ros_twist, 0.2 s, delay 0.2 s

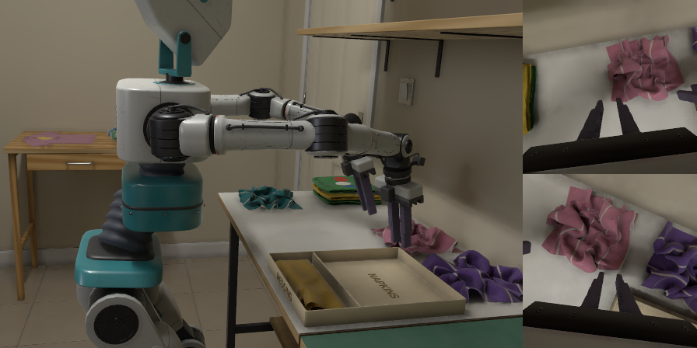R 648 -135 40, 19 5 -98, 24 -97 0, 28. L 646 64 66, 34 0 -94, -1 -100 0, 31. Base. Camera -30 -1318 513, 23 94 -23, 97 -23 5

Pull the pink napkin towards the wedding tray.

right_twist: {linear: {x: 0.000, y: 0.001, z: -0.043}, angular: {x: 0.00, y: 0.00, z: 0.00}}
right_gripper: {position: 0.028}
left_twist: {linear: {x: 0.000, y: 0.000, z: 0.000}, angular: {x: 0.00, y: 0.00, z: 0.00}}
left_gripper: {position: 0.031}
cmd_vel: {linear: {x: 0.000, y: 0.000}, angular: {z: 0.00}}
